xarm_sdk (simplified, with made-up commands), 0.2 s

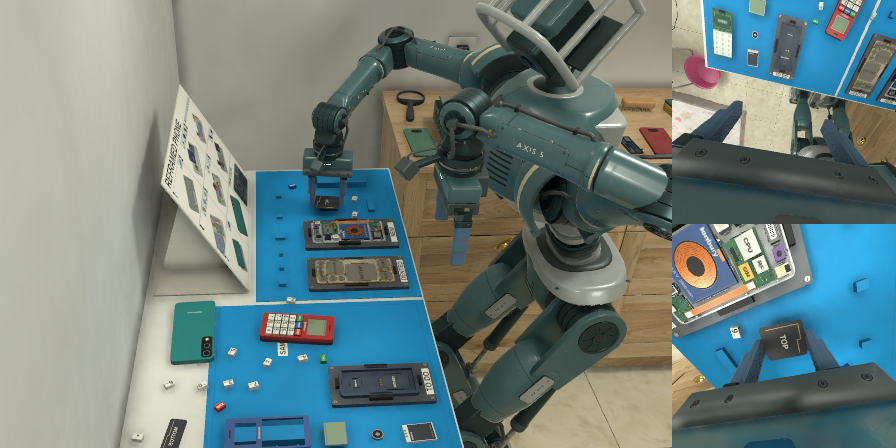R 420 -239 30, 0 0 -100, 99 -14 0, 56. L 277 311 319, 0 0 -100, 0 -100 0, 110. Base. Camera 556 1292 1032, -8 -82 -57, -100 8 3
right.set_servo_cartesian([420.4, -238.7, 30.4, -180.0, -0.2, 81.8])
right.set_gripper_position(437)
left.set_servo_cartesian([276.8, 311.3, 319.4, 180.0, 0.0, 0.0])
left.set_gripper_position(850)
base.move(0.0, 0.0, 0.0)

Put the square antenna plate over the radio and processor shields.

right.set_servo_cartesian([422.7, -221.3, 38.4, -180.0, -0.2, 83.3])
right.set_gripper_position(424)
left.set_servo_cartesian([276.7, 311.3, 319.3, 180.0, 0.0, 0.0])
base.move(-0.1, -0.1, 0.0)
